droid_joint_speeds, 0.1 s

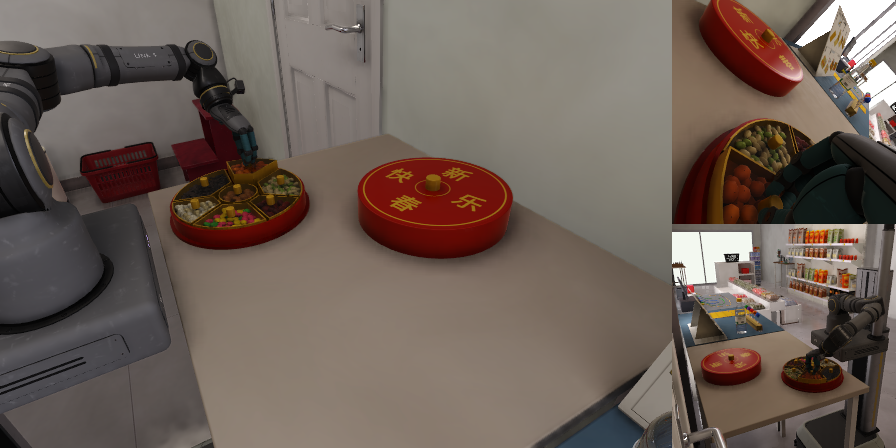R joints -92 79 -78 73 36 89 103, 399 286 913, 2 -7 -100, 20 -98 8, 7, tips 13 29 104, 18 49 105, 4 48 105. Torso joints 567. Base. Camera 215 -508 1254, 36 76 -54, 89 -46 -5

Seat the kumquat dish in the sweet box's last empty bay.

[0.01, 0.04, 0.04, 0.01, 0.03, -0.05, 0.03, 1.00, -0.002, -0.013, 0.002, 0.000, 0.013, 0.004, 0.000, 0.000, 0.000, 0.000, 0.000, 0.000, 0.00]
